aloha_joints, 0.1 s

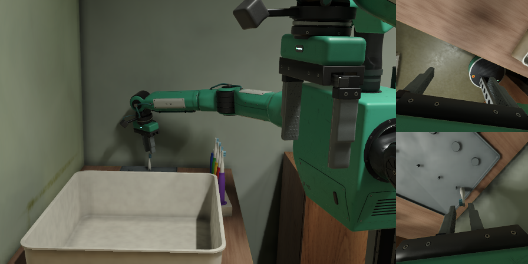R joints 73 78 -78 45 -100 90 -64, 432 -879 94, -18 -11 -98, 51 -86 0, 25. L joints 166 68 -134 97 118 -115 26, 431 488 474, 0 0 -100, 0 -100 0, 110. Torso joints 599. Base. Camera 685 968 606, -23 -95 -23, -97 23 2
[2.902, 1.183, -2.342, 1.701, 2.063, -2.013, 0.446, 1.00, 1.279, 1.355, -1.356, 0.778, -1.754, 1.569, -1.115, 0.23, 0.599, 0.000, 0.000, 0.000]

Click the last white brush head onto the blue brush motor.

[2.902, 1.183, -2.342, 1.700, 2.063, -2.013, 0.446, 1.00, 1.240, 1.350, -1.361, 0.770, -1.730, 1.531, -1.112, 0.23, 0.599, 0.000, 0.000, 0.000]
